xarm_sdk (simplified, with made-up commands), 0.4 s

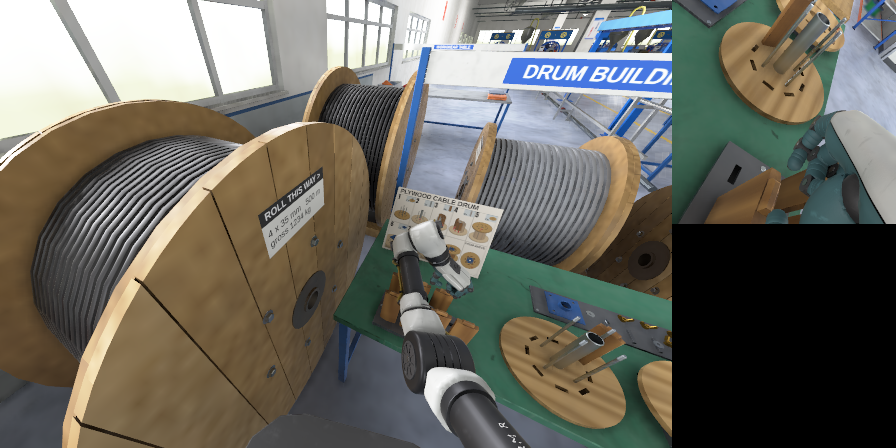R 551 -237 965, 0 -1 -100, -27 -96 1, 21, tips 17 22 107, 17 72 108, 6 44 74, -10 40 66, -22 40 59. Base. Head 12 39. Camera 77 16 1564, 76 16 -63, 21 -98 0
arm.set_servo_cartesian([551.1, -237.1, 964.7, 179.6, 0.1, -15.6])
arm.set_gripper_position(189)
arm.move_thumb(16.7, 21.7, 106.7)
arm.move_index(16.6, 72.4, 107.6)
arm.move_middle(6.1, 43.6, 74.2)
arm.move_ring(-10.2, 40.1, 66.0)
arm.move_little(-21.7, 39.5, 59.3)
base.move(0.0, 0.0, 0.0)
head.move(11.9, 38.9)

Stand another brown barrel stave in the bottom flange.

arm.set_servo_cartesian([550.7, -236.4, 960.9, 180.1, 0.4, -15.6])
arm.set_gripper_position(186)
arm.move_thumb(16.7, 21.8, 106.7)
arm.move_index(16.2, 72.4, 107.5)
arm.move_middle(6.1, 43.7, 74.3)
arm.move_ring(-10.2, 40.1, 66.1)
arm.move_little(-21.8, 39.7, 58.9)
